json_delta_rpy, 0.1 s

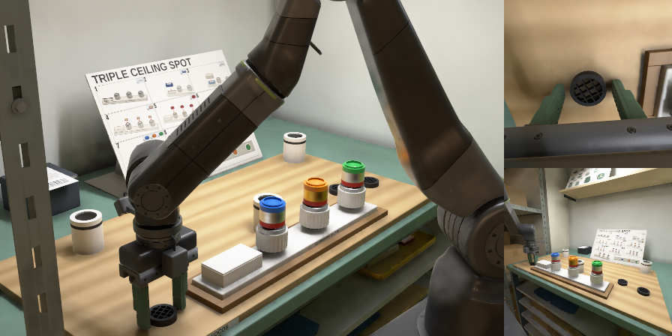R 391 332 30, 0 0 -100, 10 -100 0, 59. Base. Camera -293 792 574, 68 -64 -36, -68 -73 1

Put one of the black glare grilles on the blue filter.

{"arm": {"grip": 0.30}}
